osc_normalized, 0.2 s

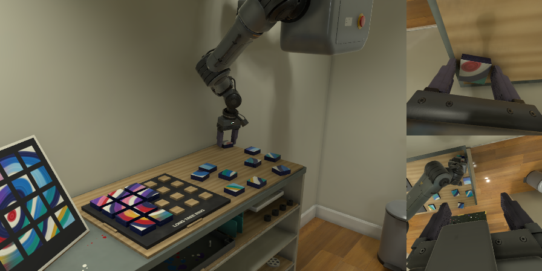R 407 -157 508, 0 0 -100, 0 -100 0, 94. L 442 -79 30, 16 -6 -99, 32 95 0, 64. Base. Camera -545 1195 577, 63 -71 -31, -75 -66 1

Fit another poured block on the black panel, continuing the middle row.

[0.000, 0.000, 0.000, 0.000, 0.000, 0.000, -1.00, 0.000, 0.000, -0.009, 0.000, 0.000, 0.000, -0.36, 0.000, 0.000, 0.000]
